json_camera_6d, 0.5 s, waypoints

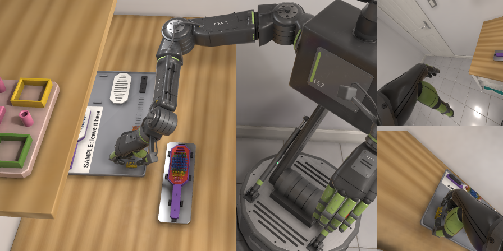R -173 117 1272, 1 62 79, -100 -4 4, 21, tips 17 22 106, 17 72 108, 6 44 74, -10 40 66, -22 39 60. L 286 140 819, 1 61 79, 70 -57 43, 96, tips 15 12 123, 21 -106 124, 4 -106 125, -13 -107 122, -28 -104 102. Base. Camera 1087, -1 -61 -79
{"right": {"position": [-0.173, 0.117, 1.272], "rotation": [-0.052, 0.785, -0.617, -0.999, -0.036, 0.039], "gripper": 0.021, "thumb": [0.017, 0.022, 0.106], "index": [0.017, 0.072, 0.108], "middle": [0.006, 0.044, 0.074], "ring": [-0.010, 0.040, 0.066], "little": [-0.022, 0.039, 0.060]}, "left": {"position": [0.286, 0.140, 0.819], "rotation": [-0.712, -0.549, 0.437, 0.702, -0.568, 0.429], "gripper": 0.096, "thumb": [0.015, 0.012, 0.123], "index": [0.021, -0.106, 0.124], "middle": [0.004, -0.106, 0.125], "ring": [-0.013, -0.107, 0.122], "little": [-0.028, -0.104, 0.102]}, "base": [0.000, 0.000, 0.000]}

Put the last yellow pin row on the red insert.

{"right": {"position": [-0.173, 0.117, 1.272], "rotation": [-0.052, 0.785, -0.617, -0.999, -0.036, 0.039], "gripper": 0.015, "thumb": [0.016, 0.025, 0.107], "index": [0.017, 0.065, 0.107], "middle": [0.006, 0.044, 0.072], "ring": [-0.010, 0.040, 0.064], "little": [-0.021, 0.039, 0.058]}, "left": {"position": [0.286, 0.140, 0.819], "rotation": [-0.712, -0.550, 0.436, 0.702, -0.568, 0.429], "gripper": 0.096, "thumb": [0.015, 0.012, 0.123], "index": [0.021, -0.106, 0.124], "middle": [0.004, -0.106, 0.125], "ring": [-0.013, -0.107, 0.122], "little": [-0.028, -0.104, 0.102]}, "base": [0.000, 0.000, 0.000]}
